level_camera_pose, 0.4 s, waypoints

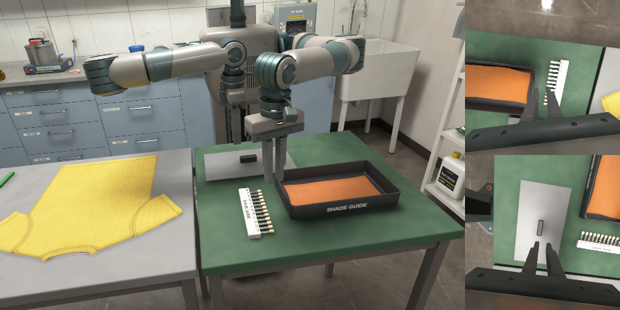R -10 414 855, 0 100 0, 13 0 -99, 18. L 80 415 631, 1 100 0, -92 1 -39, 18. Base. Camera 524, -3 48 88, 100 5 0
R498603464500600500513500401018 L520604408501600500408501461018 B500500500

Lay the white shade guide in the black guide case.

L508611407500600500401500489018
